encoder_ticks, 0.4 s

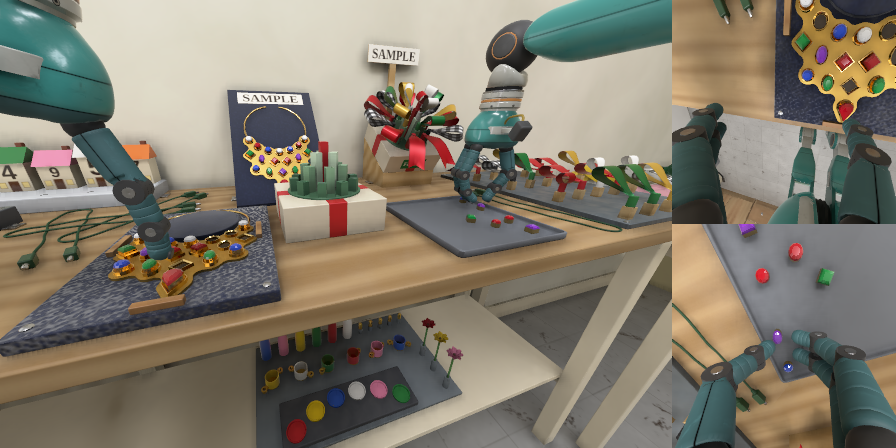R joints 82 77 -62 78 92 -86 -54, 552 -420 886, 0 0 -100, 27 96 0, 18, tips 0 -18 146, 12 16 146, -12 17 147. L joints 118 56 -93 116 -81 88 -6, 411 143 933, 0 25 -97, 2 -97 -25, 126, tips 0 76 145, 12 -74 147, -12 -74 147. Torso joints 436. Base. Head -16 23. Camera 193 -26 1010, 89 -26 -38, -28 -96 0
2981,2919,1337,2930,3089,1071,1433,18,0,-18,146,12,16,146,-12,17,147,3396,2682,995,3371,1131,3052,1984,126,0,76,145,12,-74,147,-12,-74,147,436,0,0,2048,1865,2304

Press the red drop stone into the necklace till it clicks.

2976,2919,1337,2934,3087,1076,1458,22,0,-20,145,12,19,146,-12,19,146,3396,2682,995,3371,1131,3052,1984,126,0,76,145,12,-74,147,-12,-74,147,436,0,0,2048,1865,2304
